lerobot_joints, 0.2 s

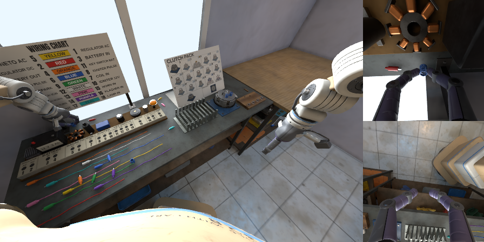R joints 110 42 -103 114 -83 12 27, 360 -280 950, -1 0 -100, -71 71 0, 24, tips 0 -21 146, 0 20 147. L joints 96 67 -122 63 -50 1 39, 430 664 842, 28 23 -93, -63 78 0, 12, tips 0 14 146, 0 -14 146. Torso joints 490. Base. Head 8 49. Camera 99 13 1356, 64 9 -76, 14 -99 0
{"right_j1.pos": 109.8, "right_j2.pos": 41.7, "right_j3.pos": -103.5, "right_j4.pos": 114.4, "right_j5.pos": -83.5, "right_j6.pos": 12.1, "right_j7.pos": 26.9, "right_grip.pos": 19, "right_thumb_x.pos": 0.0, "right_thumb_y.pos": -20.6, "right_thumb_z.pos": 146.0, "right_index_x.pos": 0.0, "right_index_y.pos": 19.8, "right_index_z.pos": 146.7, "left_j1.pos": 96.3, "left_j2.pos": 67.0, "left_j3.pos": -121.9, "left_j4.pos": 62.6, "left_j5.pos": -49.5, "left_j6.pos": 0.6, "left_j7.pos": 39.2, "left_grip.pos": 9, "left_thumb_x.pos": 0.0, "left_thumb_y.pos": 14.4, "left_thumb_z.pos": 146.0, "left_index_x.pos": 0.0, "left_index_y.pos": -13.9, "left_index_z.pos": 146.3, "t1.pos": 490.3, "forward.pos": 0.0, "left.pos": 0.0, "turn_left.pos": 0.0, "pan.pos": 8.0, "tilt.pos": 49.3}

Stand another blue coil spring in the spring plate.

{"right_j1.pos": 109.8, "right_j2.pos": 41.7, "right_j3.pos": -103.5, "right_j4.pos": 114.5, "right_j5.pos": -83.5, "right_j6.pos": 12.1, "right_j7.pos": 27.0, "right_grip.pos": 19, "right_thumb_x.pos": 0.0, "right_thumb_y.pos": -20.7, "right_thumb_z.pos": 146.0, "right_index_x.pos": 0.0, "right_index_y.pos": 19.6, "right_index_z.pos": 146.7, "left_j1.pos": 102.7, "left_j2.pos": 70.8, "left_j3.pos": -120.5, "left_j4.pos": 69.3, "left_j5.pos": -56.3, "left_j6.pos": -3.1, "left_j7.pos": 39.0, "left_grip.pos": 0, "left_thumb_x.pos": 0.0, "left_thumb_y.pos": 5.7, "left_thumb_z.pos": 142.8, "left_index_x.pos": 0.0, "left_index_y.pos": -1.3, "left_index_z.pos": 141.1, "t1.pos": 490.4, "forward.pos": 0.1, "left.pos": 0.2, "turn_left.pos": 0.0, "pan.pos": 8.0, "tilt.pos": 49.3}
